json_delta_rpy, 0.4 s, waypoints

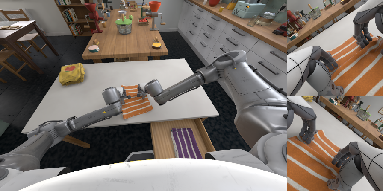R 578 -29 824, 2 9 -100, 96 27 5, 42, tips 14 22 134, 25 80 135, 6 80 135, -11 80 131. L 557 105 823, 5 -8 -100, -100 -3 -5, 54, tips 13 -16 134, 25 -86 136, 7 -85 135, -11 -86 131. Base. Camera 129 -6 1414, 60 -5 -80, -9 -100 0

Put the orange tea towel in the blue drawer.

{"right": {"position": {"x": 0.4, "y": 0.4, "z": -4.0}, "grip": 0.41, "thumb": {"thumb_x": 0.1, "thumb_y": -0.3, "thumb_z": 0.1}, "index": {"index_x": 0.0, "index_y": 0.2, "index_z": 0.0}, "middle": {"middle_x": -0.2, "middle_y": 0.4, "middle_z": 0.0}, "ring": {"ring_x": 0.0, "ring_y": -0.1, "ring_z": 0.0}}, "left": {"position": {"x": 0.0, "y": -0.7, "z": -1.8}, "thumb": {"thumb_x": 0.2, "thumb_y": -0.1, "thumb_z": 0.0}, "index": {"index_x": 0.8, "index_y": -0.4, "index_z": -0.2}, "middle": {"middle_x": 0.0, "middle_y": -0.1, "middle_z": 0.0}, "ring": {"ring_x": 0.0, "ring_y": -0.1, "ring_z": 0.0}}, "base": {"forward": 0.1, "left": 0.0, "turn_left": 0.0}}
